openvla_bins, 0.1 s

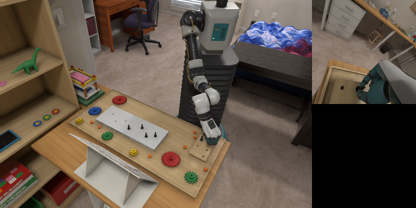R 279 191 1076, -1 76 65, 55 54 -63, 0, tips 15 35 124, 16 56 126, 7 43 74, -10 40 66, -21 39 59. Base. Camera 886, 1 -76 -65

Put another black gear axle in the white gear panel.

128 125 125 128 128 128 1 128 128 128 128 128 128 128 128 128 128 128 128 128 128 128 128 128 128
